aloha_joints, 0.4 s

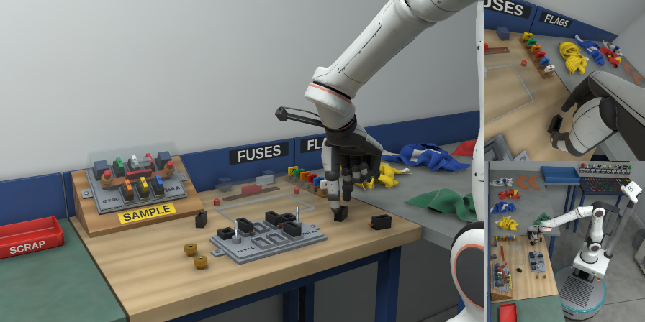R joints 62 3 120 -58 49 70, 221 -508 50, 0 0 -100, -42 -91 0, 30, tips 21 30 177, 22 103 178, 9 62 105, -14 57 94, -31 56 84. Torso joints 402. Base. Camera 310 536 415, 12 -96 -26, -99 -12 -2
[1.089, 0.061, 2.088, -1.018, 0.850, 1.226, 0.22, 0.021, 0.030, 0.177, 0.022, 0.103, 0.178, 0.009, 0.062, 0.105, -0.014, 0.057, 0.094, -0.031, 0.056, 0.084, 0.402, 0.000, 0.000, 0.000]

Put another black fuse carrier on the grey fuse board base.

[1.091, 0.084, 2.112, -1.045, 0.811, 1.287, 0.13, 0.021, 0.040, 0.177, 0.021, 0.093, 0.178, 0.009, 0.062, 0.105, -0.014, 0.057, 0.093, -0.030, 0.056, 0.084, 0.402, 0.000, 0.000, 0.001]
